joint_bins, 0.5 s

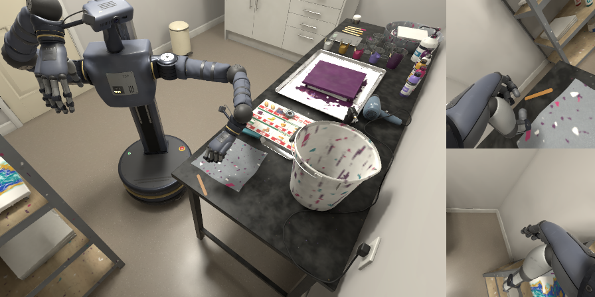R joints 130 4 -77 53 -95 103 -131, 554 3 473, 0 0 -100, 100 0 0, 96, tips 15 -12 123, 21 106 124, 4 106 125, -13 107 122, -28 104 102. L joints 84 75 -79 84 122 -65 -57, 548 399 113, 13 -9 -99, -51 85 -14, 14, tips 18 -26 106, 17 -68 108, 6 -43 75, -10 -40 66, -21 -39 60. Torso joints 529. Camera 1177 351 898, -66 8 -75, 12 99 0

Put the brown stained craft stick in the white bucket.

128 129 127 131 129 127 130 255 128 128 128 128 128 128 128 128 128 128 128 128 128 128 128 164 106 71 126 130 144 93 38 128 128 128 128 128 128 128 128 128 128 128 128 128 128 128 130
